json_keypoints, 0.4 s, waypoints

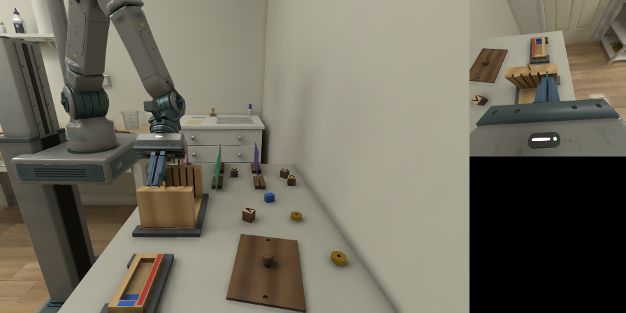R 385 -326 98, 1 -77 -64, -100 -1 0, 3. Base. Camera 564 -781 316, -1 95 -32, 100 1 1
{"arm": {"points": [383.6, -234.3, 174.7, 396.2, -326.2, 97.6, 373.7, -326.5, 97.6]}, "base": [0.0, 0.0, 0.000]}

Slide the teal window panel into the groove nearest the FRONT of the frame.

{"arm": {"points": [383.5, -235.0, 174.4, 403.6, -326.1, 96.6, 366.1, -326.6, 96.6]}, "base": [-0.1, 0.0, 0.000]}
